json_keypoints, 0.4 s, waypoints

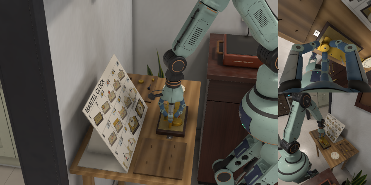R 393 76 886, 1 0 -100, -20 -98 -1, 32, tips 0 -24 146, 21 12 146, -21 12 146. Base. Camera 597 1303 1816, -5 -83 -55, -100 6 0
{"arm": {"points": [392.1, 75.6, 1006.5, 398.1, 101.6, 886.6, 387.9, 50.6, 886.3], "thumb": [0.0, -23.9, 146.5], "index": [21.0, 12.0, 146.3], "middle": [-20.5, 12.2, 146.4]}, "base": [0.0, 0.0, 0.000]}

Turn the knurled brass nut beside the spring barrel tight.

{"arm": {"points": [392.2, 74.8, 1006.4, 374.9, 94.8, 886.4, 411.5, 56.9, 886.4], "thumb": [0.0, -24.0, 146.0], "index": [20.9, 12.7, 146.5], "middle": [-20.7, 12.2, 146.4]}}
